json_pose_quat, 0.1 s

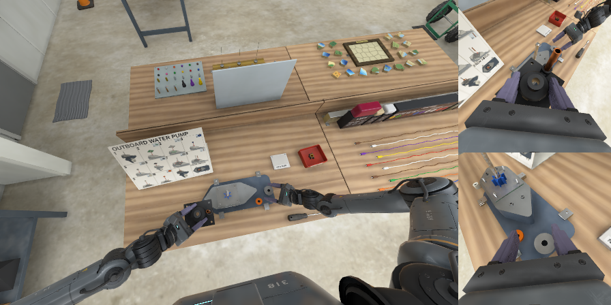R 293 -242 78, 39 65 -65, 86 -52 0, 67. L 249 106 272, 37 -67 -64, -88 -48 0, 59. Base. Head -12 69. Camera 215 -11 966, 35 -7 -93, -20 -98 0
{"right": {"position": [0.293, -0.242, 0.078], "rotation": [0.206, -0.791, -0.447, -0.363], "gripper": 0.067}, "left": {"position": [0.249, 0.106, 0.272], "rotation": [0.213, 0.780, -0.462, 0.364], "gripper": 0.059}, "base": [0.000, 0.000, 0.000], "head": [-0.202, 1.200]}

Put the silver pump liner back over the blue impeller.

{"right": {"position": [0.293, -0.273, 0.070], "rotation": [0.205, -0.791, -0.446, -0.364]}, "left": {"position": [0.249, 0.106, 0.273], "rotation": [0.213, 0.781, -0.461, 0.364], "gripper": 0.049}}
